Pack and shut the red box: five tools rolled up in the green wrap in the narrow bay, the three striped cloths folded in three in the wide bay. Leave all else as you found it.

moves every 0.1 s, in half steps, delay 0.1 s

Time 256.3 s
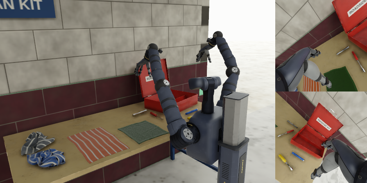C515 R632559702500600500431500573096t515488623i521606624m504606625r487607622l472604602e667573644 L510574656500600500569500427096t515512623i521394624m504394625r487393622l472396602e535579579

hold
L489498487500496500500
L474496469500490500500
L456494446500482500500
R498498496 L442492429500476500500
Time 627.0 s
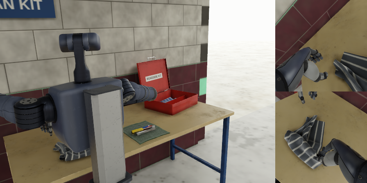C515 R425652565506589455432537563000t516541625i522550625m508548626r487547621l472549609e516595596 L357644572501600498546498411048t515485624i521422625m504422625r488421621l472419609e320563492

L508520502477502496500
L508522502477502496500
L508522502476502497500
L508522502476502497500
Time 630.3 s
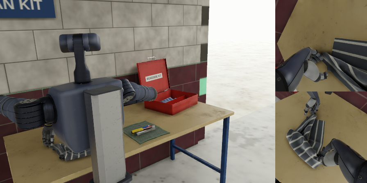C515 R425652565506589455432537563000t516541625i522550625m508548626r487547621l472549609e516595596 L355666572507589455541456420046t515485624i521425625m504422625r488421621l472419609e331576508

L472506500i500494501
L472506500i500493500
L473506498i500492500
L473506498i500491500
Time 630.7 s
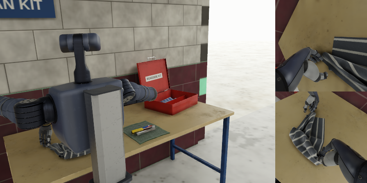C515 R425652565506589455432537563000t516541625i522550625m508548626r487547621l472549609e516595596 L349666572507589455541456420046t515485624i521425625m504422625r488421621l472419609e330576507

L474506501i500490501
L476506502
L475506504i500490501
L475506504i500490501
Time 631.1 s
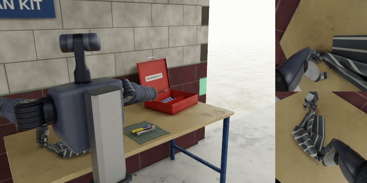C515 R425652565506589455432537563000t516541625i522549625m508548626r487547621l472549609e516595596 L344666573507589455541457420047t515485624i521424625m504422625r488421621l472419609e329577505

L475508504i500490501
L474508505
L474508505i501490501
L474508505i501490500
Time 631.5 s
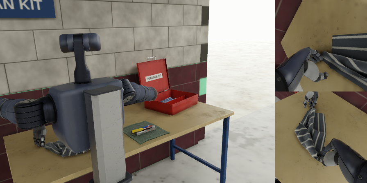C515 R425652565506589455432537563000t516541625i522549625m508548626r487547621l472549609e516595596 L339666575507589456541457420048t515485624i521423625m504422625r488421621l472419609e329577505

L474508505i501490500
L475508506
L475506506i500490500
L475506506i500490500
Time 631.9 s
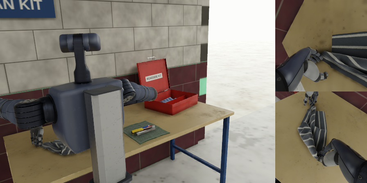C515 R425652565506589455432537563000t516541625i522550625m508548626r487547621l472549609e516595596 L334666576507589456541457420048t515485624i521422625m504422625r488421621l472419609e329579505

L478508506
L481508505
L485508502i500492501
L488508500
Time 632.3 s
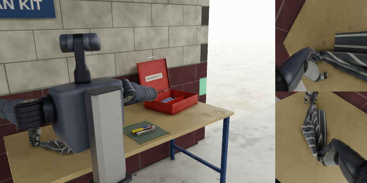C515 R425652565506589455432537563000t516541625i522550625m508548626r487547621l472549609e516595596 L330666578507589456541457420049t515485624i521421625m504422625r488421621l472419609e330580506

hold
hold
Li500492500
hold
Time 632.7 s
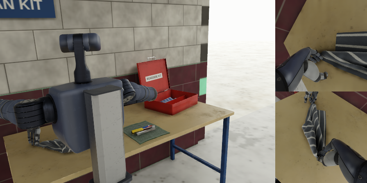C515 R425652565506589455432537563000t516541625i522550625m508548626r487547621l472549609e516595596 L329666578507589456541457420048t515485624i521421625m504422625r488421621l472419609e330580506

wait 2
Li500492500
R497498501 L499506497t500501500i500491500m500499500r500499500l500499500
R493488503502500501500 L498498496500500500500
R487478506504500505500 L496486495503498499500
R479466508507500509500 L495472492507496497500
R475458511510500511500 L495460492509496496500i500502500
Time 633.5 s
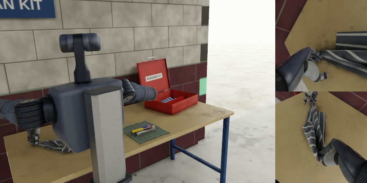C515 R423650566504590456431535564000t516541625i522549625m508548626r487547621l472549609e516594597 L328665578507590457541458419053t515485624i521414626m504421625r487420621l472418609e328579505

R475454511510500511500 L495456492511498497500i500507500
R475454511510500511500 L497456493511498497500i500507500
R476454513510500511500 L497458493511496497500e481468470
R476456513510500511500 L495458492511496497500i500502500
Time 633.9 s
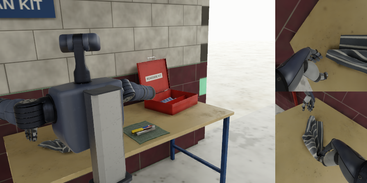C515 R418640569497593463429524566000t516540625i522549625m508548626r487547621l472549609e513593599 L327656576510593464542463417051t515486624i521419626m504421625r487420621l472418609e323574498

R476456513508500510500 L496460491510496499500
R476456513508500510500 L497460489509498496500t500501500i500499500m500499500r500499500l500499500
R476454516508500510500 L498460487511498493500i500499500
R477454515507500509500 L498464485516496489500
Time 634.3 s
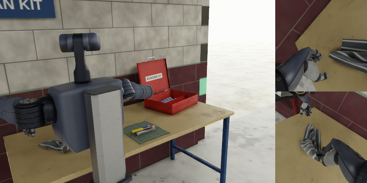C515 R412630572490595469427514567000t516540625i522549625m508548626r487547621l472549609e510592600 L327647575513595472544469416050t515486624i521420626m504421625r487420621l472418609e319568491

R476454516506500506500e485484514 L498466485517496487500
R478456517506500506500 L498464485515496486500
R478456517506500506500 L499466483514496488500
R478456517507500509500 L501466482517496487500
